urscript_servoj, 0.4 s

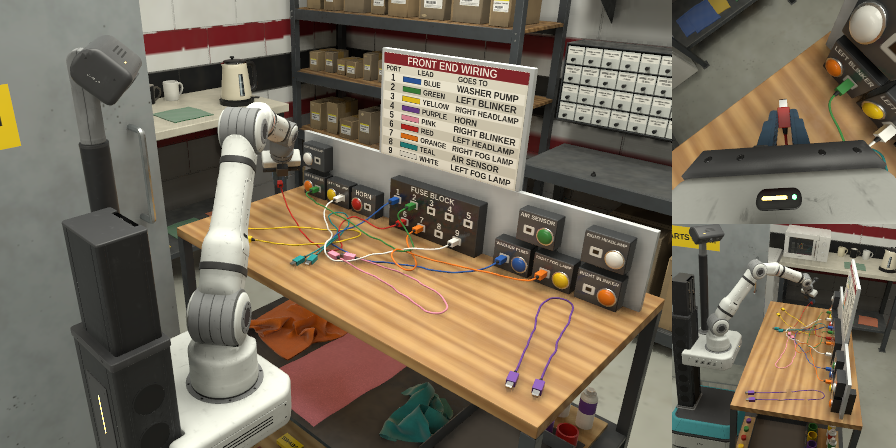R joints -36 31 81 18 38 -32, 606 456 96, 30 46 -83, 83 -55 -1, 17. Torso joints 362. Base. Camera -522 -926 748, 64 65 -41, 71 -70 0
servoj([-0.6344, 0.5402, 1.4131, 0.3229, 0.6614, -0.5519])
rq_move(216)
set_torso([0.362])
set_base([0.000, 0.000, 0.0000])

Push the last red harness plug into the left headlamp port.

servoj([-0.6563, 0.5222, 1.3876, 0.1508, 0.6614, -0.2476])
rq_move(255)
set_base([0.000, 0.000, 0.0003])
